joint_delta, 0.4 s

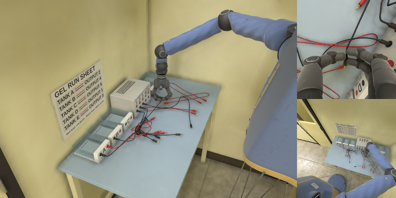R joints 84 48 -110 86 -65 -2 107, 792 -414 63, 0 1 -100, 93 36 0, 1, tips 0 -13 159, 15 9 159, -15 12 160. Torso joints 902. Base. Camera 136 843 1016, 43 -71 -55, -86 -51 -2

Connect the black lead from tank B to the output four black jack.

R522485455507549500261499t500505496i500498499m500495497 T503
